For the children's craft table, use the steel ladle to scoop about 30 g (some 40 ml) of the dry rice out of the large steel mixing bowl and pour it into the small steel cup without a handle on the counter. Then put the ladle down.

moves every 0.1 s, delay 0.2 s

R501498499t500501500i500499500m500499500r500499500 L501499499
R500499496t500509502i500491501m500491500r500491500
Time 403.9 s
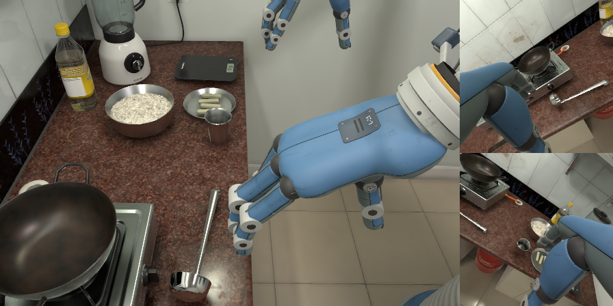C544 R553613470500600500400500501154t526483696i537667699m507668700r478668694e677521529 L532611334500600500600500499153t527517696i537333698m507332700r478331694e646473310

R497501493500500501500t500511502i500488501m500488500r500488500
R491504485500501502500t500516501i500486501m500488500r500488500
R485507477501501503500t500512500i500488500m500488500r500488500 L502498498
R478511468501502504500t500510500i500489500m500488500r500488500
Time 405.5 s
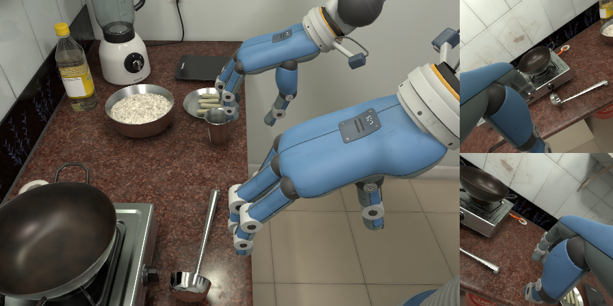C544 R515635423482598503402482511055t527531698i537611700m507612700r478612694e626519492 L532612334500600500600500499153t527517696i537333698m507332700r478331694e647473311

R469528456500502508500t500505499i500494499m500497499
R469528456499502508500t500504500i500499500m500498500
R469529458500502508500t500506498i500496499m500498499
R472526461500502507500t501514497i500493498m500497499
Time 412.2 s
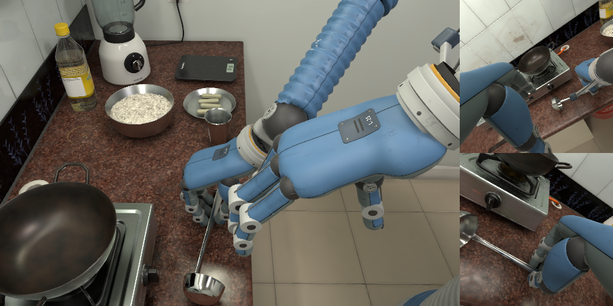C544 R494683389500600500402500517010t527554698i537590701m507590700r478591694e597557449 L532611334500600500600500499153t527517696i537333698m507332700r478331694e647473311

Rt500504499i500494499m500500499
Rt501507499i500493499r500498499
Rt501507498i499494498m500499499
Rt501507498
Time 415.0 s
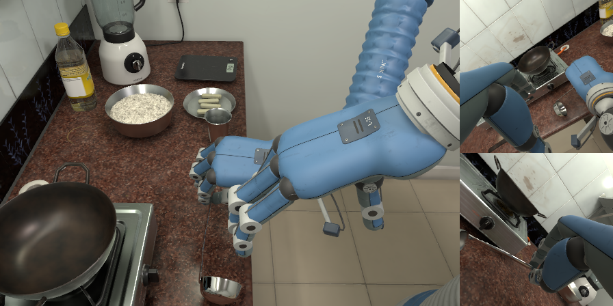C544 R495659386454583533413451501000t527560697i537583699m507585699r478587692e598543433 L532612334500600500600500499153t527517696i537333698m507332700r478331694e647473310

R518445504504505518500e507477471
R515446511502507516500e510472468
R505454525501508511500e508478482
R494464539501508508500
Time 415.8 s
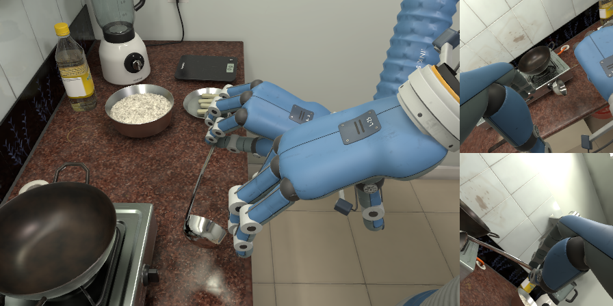C544 R499629398433560544435424504000t527560697i537583699m507585699r478587693e603526423 L532612334500600500600500499153t527517696i537333698m507332700r478331694e647473310

R479491554499505500500e499504530
R478492554499504499500e499506531
R476494555499504499500e499508530
R476495554499504499500
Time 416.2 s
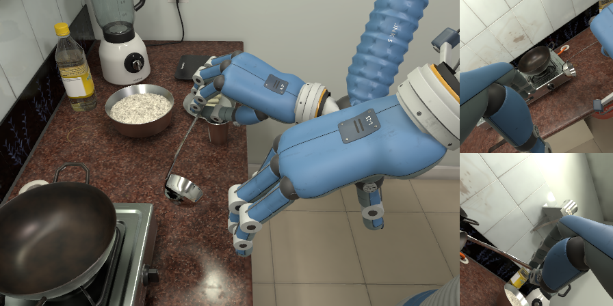C544 R489625421437561548435425510000t527560697i537583699m507585699r478587693e603524434 L532611334500600500600500499153t527517696i537333698m507332700r478331694e647473311

R476496554499504499500
R476496554498503499500
R476496554498503499500
R476496554498503499500
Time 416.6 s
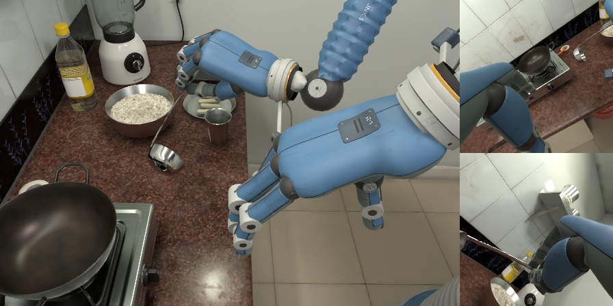C544 R481624440441562551434426513000t527560697i537583699m507585699r478587693e604524444 L532612334500600500600500499153t527517696i537333698m507332700r478331694e647473311

R476497552499503499500
R477497551499503499500e497521520
R478497550499503499500
R478497549498502500500
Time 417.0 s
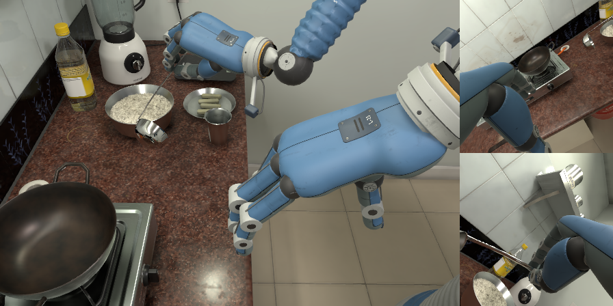C544 R470625463445565552432429518000t527560697i537583699m507585699r478587693e605527453 L532611334500600500600500499153t527517696i537333698m507332700r478331694e647473311

R479499548498502500500
R479500547499502500500
R480501546499502500500
R481503544499502500500
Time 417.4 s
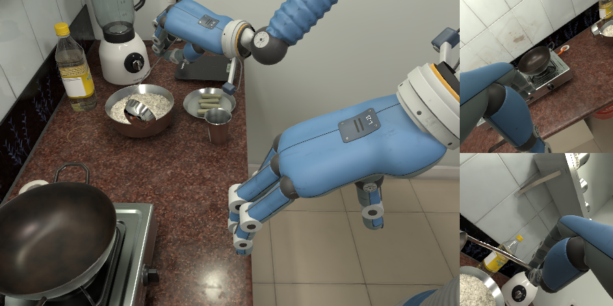C544 R461625483450568553431431522000t527560697i537583699m507585699r478587693e605532460 L532611334500600500600500499153t527517696i537333698m507332700r478331694e647473311

R482506542498502501500
R485510539498502502500t501522492i499486495m500492496
R490520531497501503500
R496530522497501504500
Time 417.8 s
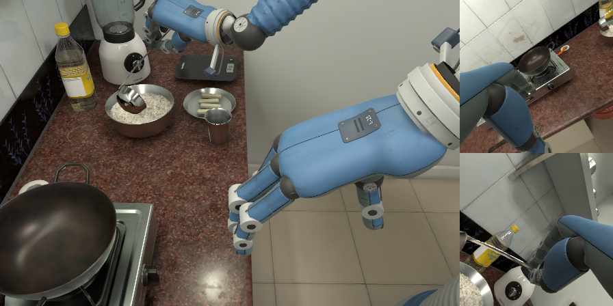C544 R453628500453570553430434526000t527560697i537583699m507585699r478587693e603541463 L532611334500600500600500499153t527517696i537333698m507332700r478331694e647473311

R501534511497500504500
R503532505497500504500
R504522501498500504500
R504514500
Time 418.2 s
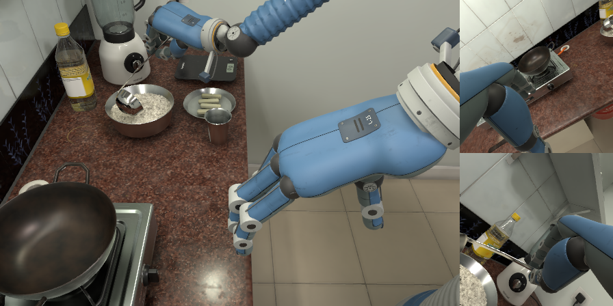C544 R451640508452572551432433530000t526560697i537583700m507584699r478587693e602553465 L532612334500600500600500499153t527517696i537333698m507332700r478331694e647473311

R503505499
hold
hold
R503498498499500500500
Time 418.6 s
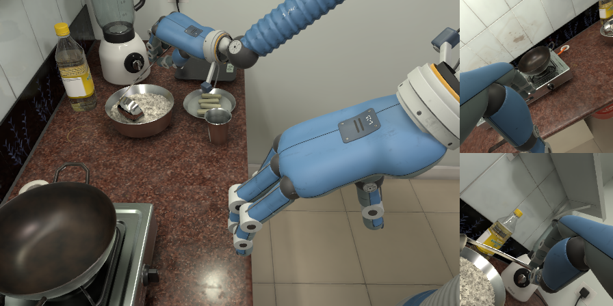C544 R451646509450571550434432531000t526560697i537583700m507584699r478587693e601559465 L532611334500600500600500499153t527517696i537333698m507332700r478331694e647472310

hold
hold
hold
hold
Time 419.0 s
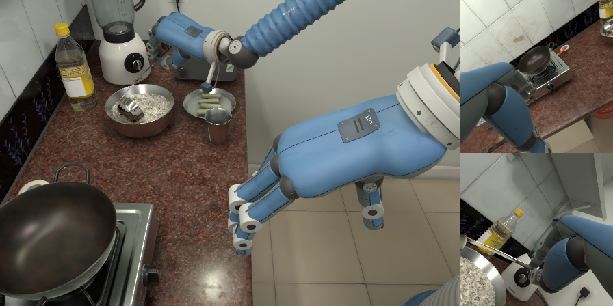C544 R451646508450571550434432531000t526560697i537583700m507584699r478587693e601559465 L532611334500600500600500499153t527517696i537333698m507332700r478331694e647473310

hold
R503500500499500501500
R504505501497500503500
R505513502496501504500
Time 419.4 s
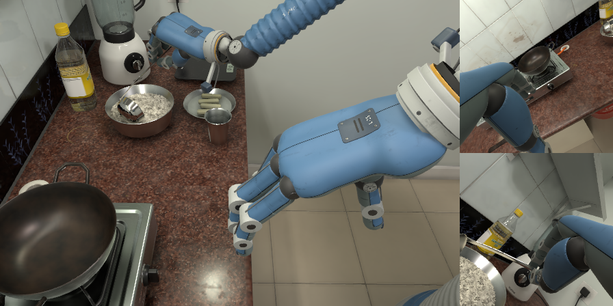C544 R451646508450571550434432531000t526560697i537583700m507584699r478587693e601559465 L532611334500600500600500499153t527517696i537333698m507332700r478331694e647473310

R506520503495502506500e497535491
R507523505495502506500e497538491
R509524507496502505500
R510518510
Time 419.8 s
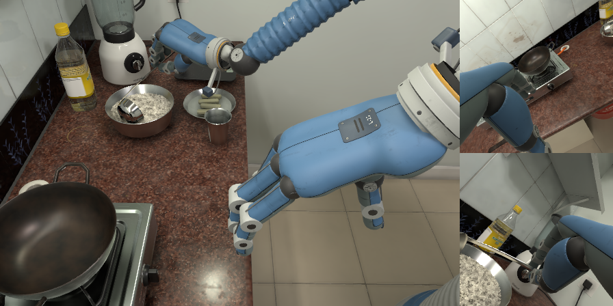C544 R452652510448571547438430536000t526560697i537583700m507584699r478587693e601563465 L532611334500600500600500499153t527517696i537333698m507332700r478331694e647472310

R512513512501501500500
R512505513504500498500
R513500513506500496500e500509497
R512494513507500494500e498502493
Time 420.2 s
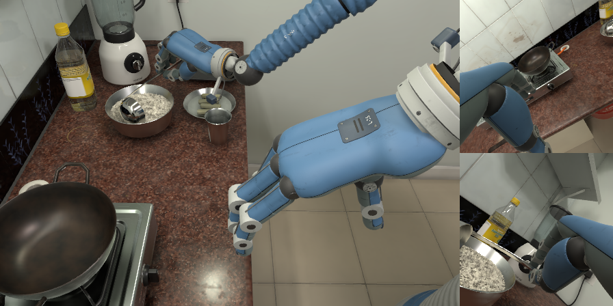C544 R455659514446570546441429538000t526560697i537583700m507584699r478587692e601570465 L532612334500600500600500499153t527517696i537333698m507332700r478331694e647472310

R512489512509500494500e496500491
R511483511511500495500
R511479508514499496500
R510475504516497500500e495499486
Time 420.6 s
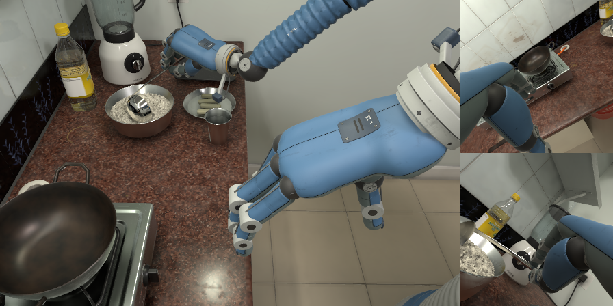C544 R458659518449569551437430532000t527560697i537584700m507583698r478587692e601566465 L532611334500600500600500499153t527517696i537333698m507332700r478331694e647472310

R510472500519495503500e494503480 Le489506500
R508469495519494505500e492506474
R506466492518495506500e495505476
R503466491514496505500e496504482
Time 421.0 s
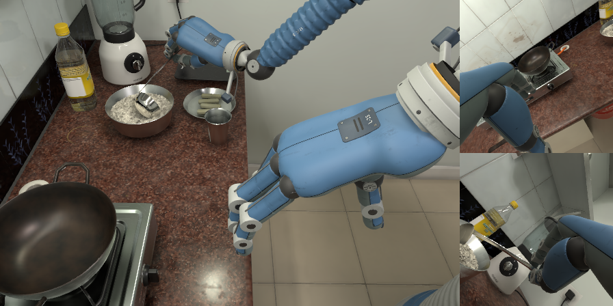C544 R462649521445556563436424512000t527560697i537584700m507583698r478587692e600560462 L532611334500600500600500499153t527517696i537333698m507332700r478331694e647472311

R501467492510497503500
R499470493505499502500
R498473494502500501500
R498476494
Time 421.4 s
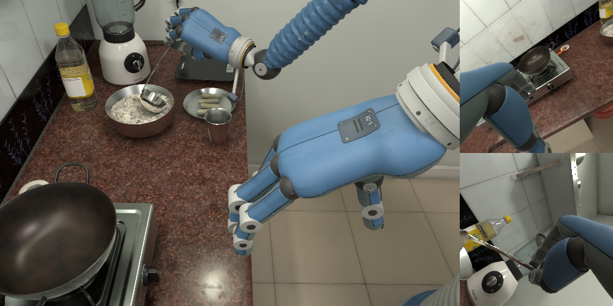C544 R463637519439542567440420494000t526560697i537583700m507584698r478587692e599556455 L532612334500600500600500499153t527517696i537333698m507332700r478331694e647473310

R497476493501500500500
R495474489503500498500
R491470483505500496500
R486464475510500493500e495493470
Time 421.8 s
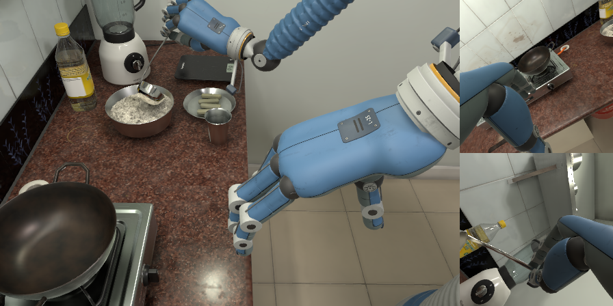C544 R461630517438540568440420493000t526560697i537583700m507584698r478587693e599550454 L532611334500600500600500499153t527517696i537333698m507332700r478331694e647473310

R481461469514500491500e494497462
R478462463517500490500
R478466462518500489500
R481471466516500490500
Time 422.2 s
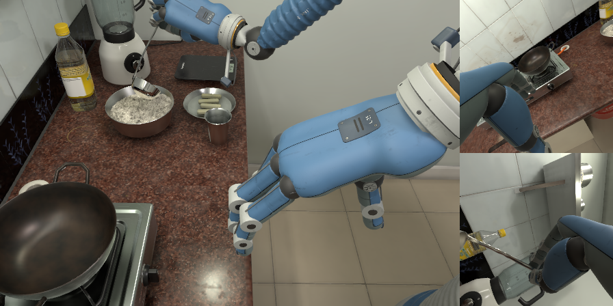C544 R455616508442536573433429481000t526560697i537583700m507584698r478587693e598543444 L532611334500600500600500499153t527517696i537333698m507332700r478331694e647472310

R484476471513499492500
R489484479509499495500
R494489485506499497500
R498494493503499499500
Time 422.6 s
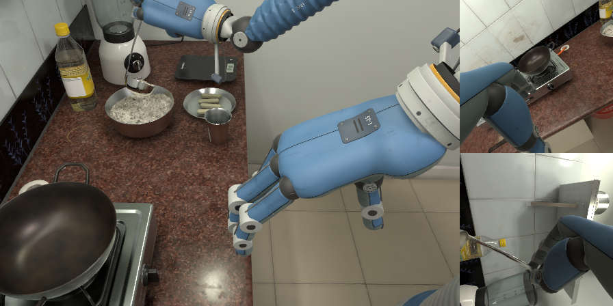C544 R447607497446528580424443469000t526560697i537583700m507584698r478587693e598541433 L532612334500600500600500499153t527517696i537333698m507332700r478331694e647473311

hold
hold
hold
R502497498
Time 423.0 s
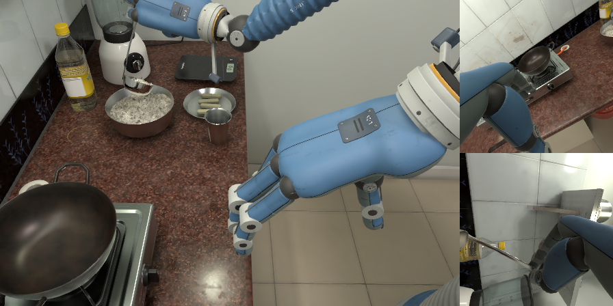C544 R446605495446526580423446466000t526560697i537583700m507584698r478587693e598541430 L532611334500600500600500499153t527517696i537333698m507332700r478331694e647473311

hold
hold
R503496498
hold
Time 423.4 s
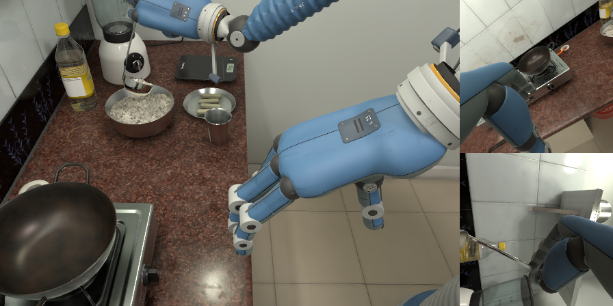C544 R446605495446526580423446466000t526560697i537583700m507584698r478587693e598541430 L532611334500600500600500499153t527517696i537333698m507332700r478331694e647473311

hold
Rt501521493r500499500
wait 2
R506498497
R511498495500499501500r500498499
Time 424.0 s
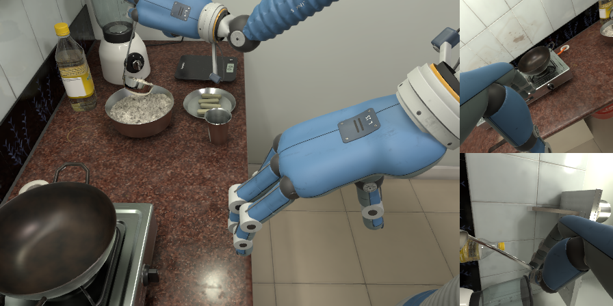C544 R446605494446526580423446466000t526560697i537583700m507584698r478587693e598541430 L532611334500600500600500499153t527517696i537333698m507332700r478331694e647473311

R520498491499498501500
R528498488499497502500
R538499485499497502500
R545500482499497503500
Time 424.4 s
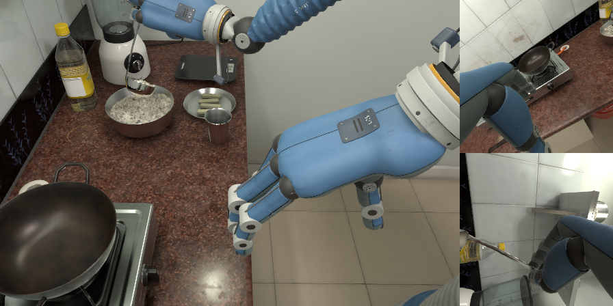C544 R448605493445526580424445465000t526560697i537583700m507584698r478586693e599538429 L532612334500600500600500499153t527517696i537333698m507332700r478331694e647473311

R548500481499498503500
R549501481499498503500
R549501482500498503500
R549501481500498503500
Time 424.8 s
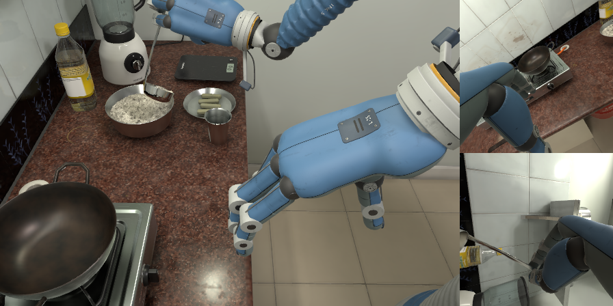C544 R462606487439524575429442461000t526560697i537583700m507584698r478586692e602527424 L532611334501600500600499499153t527517696i537333698m507332700r478331694e647473310

R548502481499498503500
R547501481499498503500
R542501483499498502500
R535500487500499502500
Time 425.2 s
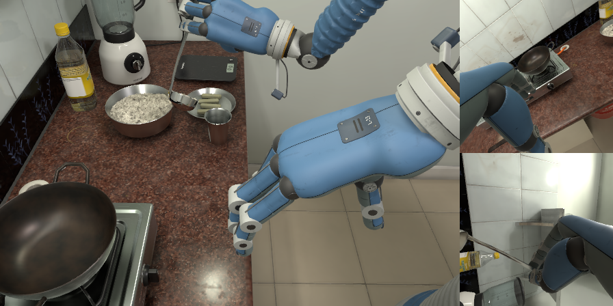C544 R480606479434522572434439457000t526560697i537583700m507584698r478586692e605520419 L532612334501600500600499499153t527517696i537333698m507332700r478331694e647473310

R525500491500499502500
R516500494
hold
R503498498
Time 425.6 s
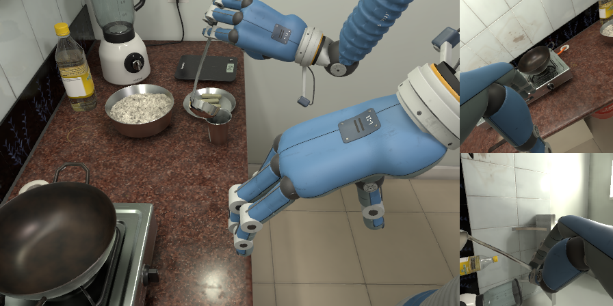C544 R495608473430520569437436455000t526560697i537583700m507584698r478586692e607517417 L532611334500600500600500499153t527517696i537333698m507332700r478331694e647473310

hold
hold
hold
hold
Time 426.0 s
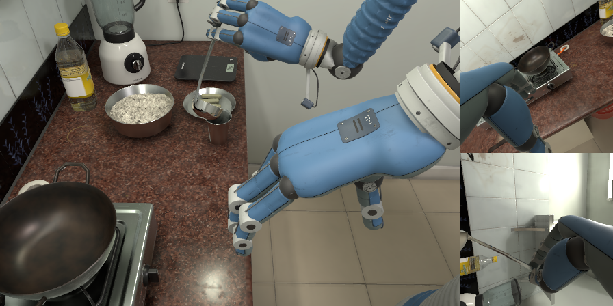C544 R497608472430520568438436455000t526560697i537583700m507584698r478586692e607517416 L532612334500600500600500499153t527517696i537333698m507332700r478331694e647473311

hold
hold
R501498500
hold
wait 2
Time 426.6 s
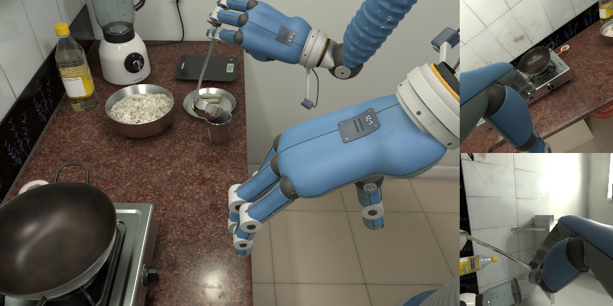C544 R497608472430520569438436455000t526560697i537583700m507584698r478586692e607517416 L532611334500600500600500499153t527517696i537333698m507332700r478331694e647473311

R502498500499501501500
R504499502497502501500
R507502506495504502500
R510505510492506503500
R513508514490509504500
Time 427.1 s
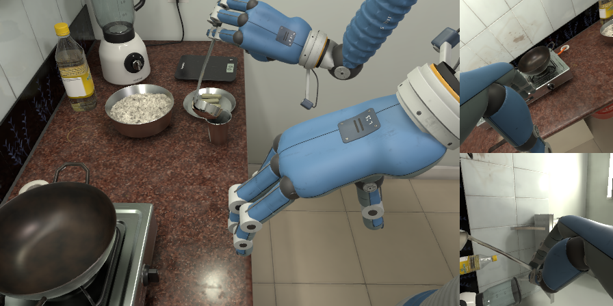C544 R498608473431520569438435457000t526560697i537583700m507584698r478586692e607517417 L532612334500600500600500499153t527517696i537333698m507332700r478331694e647473311

R515510516488510505500
R517512515487511506500
R518514515486511506500
R517515514486511506500
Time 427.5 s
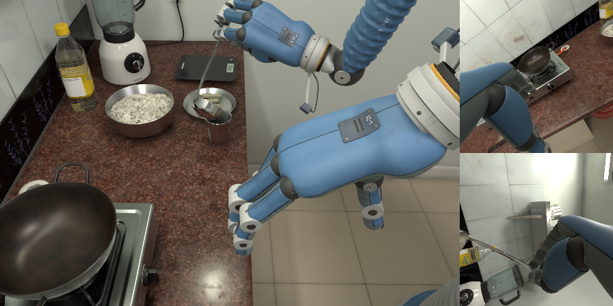C544 R502612478437526573437427472000t526560697i537583700m507584698r478586692e606518421 L532611334500600500600500499153t527517696i537333698m507332700r478331694e647473311

R517514513487511506500
R517514511487510506500
R518514510488510505500
R517515509488509506500
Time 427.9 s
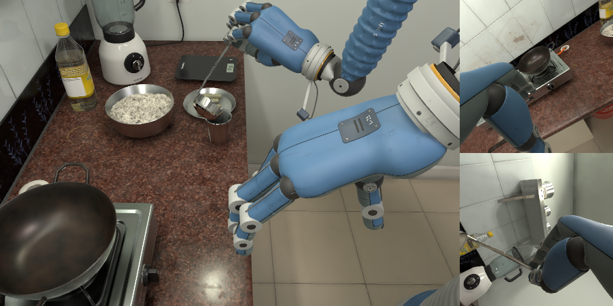C544 R509619484445535576441419494000t526559697i537582700m507584698r478586692e605521428 L532611334500600500600500499153t527517696i537333698m507332700r478331694e647473311

R517515508488509506500
R516515507489508506500
R516514506489508506500
R516515505489507507500
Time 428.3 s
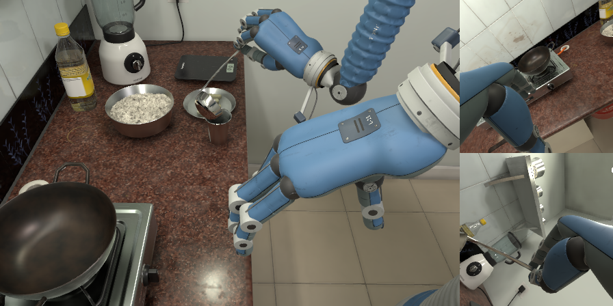C544 R514625488451542576447416512000t526559697i537582700m507584698r478586692e604523433 L532611334500600500600500499153t527517696i537333698m507332700r478331694e647473311

R516516505489506507500
R515517505489505508500
R515517505489505508500
R514518505489505508500
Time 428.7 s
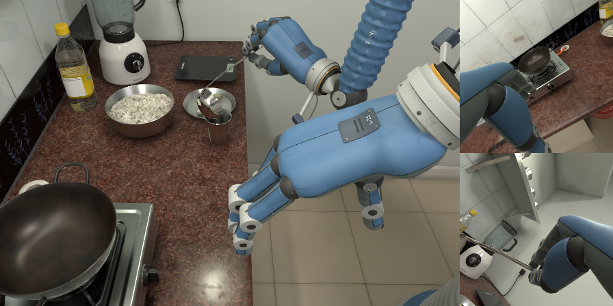C544 R520632490455549575457415529000t526559697i537582700m507584698r478586692e603527439 L532611334500600500600500499153t527517696i537333698m507332700r478331694e647473311

R514519505489504508500
R513521504488503509500e497520521
R512522503487503509500e500524539
R511523504487502510500e505533562
